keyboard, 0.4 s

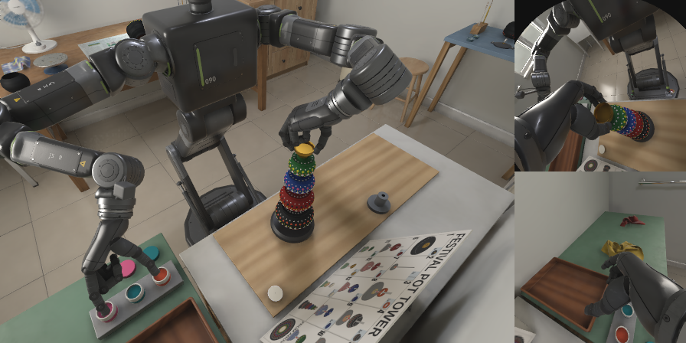R -244 518 185, 46 77 -44, -71 2 -71, 58, tips 15 -3 124, 15 97 125, 6 44 74, -10 41 66, -21 39 59. L 104 403 457, 0 100 0, 92 0 -39, 39, tips 16 -19 124, 24 -73 126, 6 -72 126, -10 -43 56, -22 -42 51. Base. Camera 1515, 0 73 68, 100 1 0

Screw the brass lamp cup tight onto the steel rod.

L> r1 w1 x15 thumb -1 -1 -1
